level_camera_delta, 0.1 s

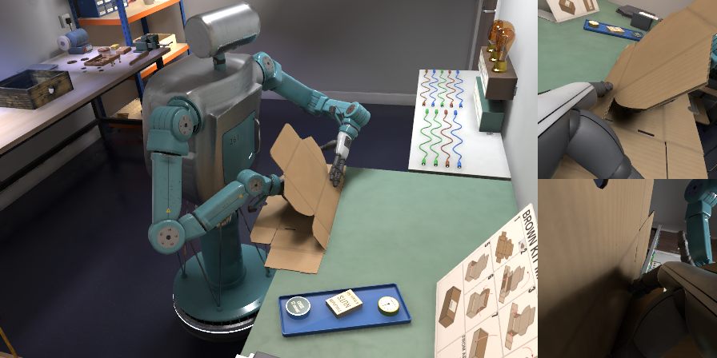R 70 807 1152, 78 58 -25, 33 -4 94, 96, tips 15 -10 123, 21 105 124, 4 107 125. L 109 763 1299, -80 59 -6, -21 -19 96, 96, tips 16 28 116, 26 -143 98, 4 -153 103. Base. Camera 1582, -4 52 85, 100 8 0

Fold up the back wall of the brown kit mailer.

R503505499507500515500t506502500i502498501m500500500 L513488496504500511500t500501500i500497496m499500498 B500500500
